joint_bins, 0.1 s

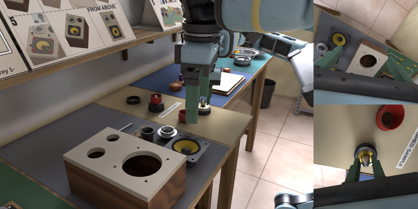R joints 140 37 -95 108 -80 90 -30, 502 -150 830, 0 0 -100, 98 19 0, 27. L joints 20 136 39 103 136 -92 37, 447 301 1034, 0 0 -100, 0 100 0, 110. Torso joints 238. Base. Camera 372 756 1250, 30 -85 -43, -95 -32 -2

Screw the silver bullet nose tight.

125 129 131 130 125 129 87 62 128 128 128 128 128 128 128 255 128 128 128 128
